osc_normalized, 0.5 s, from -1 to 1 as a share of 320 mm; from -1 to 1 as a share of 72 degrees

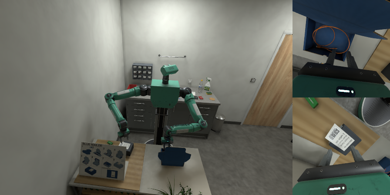R 539 -389 1049, 4 4 -100, -65 76 1, 62. L 577 43 1038, 13 4 -99, 19 -98 -1, 36. Base. Camera 1514 -89 2122, -87 -8 -49, -10 99 2

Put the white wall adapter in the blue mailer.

[0.005, -0.415, -0.099, -0.012, 0.015, 0.239, -0.13, 0.044, -0.102, -0.096, 0.007, -0.024, 0.021, 0.35, 0.000, 0.000, 0.000]
